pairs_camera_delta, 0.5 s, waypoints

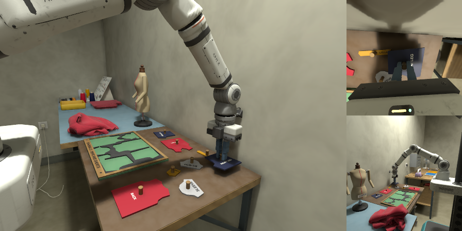R 174 144 629, -1 97 24, 66 19 -73, 12. Base. Camera 336, 2 -97 -24

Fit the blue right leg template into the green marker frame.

position x=-138 y=-32 z=+30 rotation rx=+1.0 ry=-39.6 rz=-9.7 grip=-12 | base forward=+0 left=+0 turn_left=+0.0
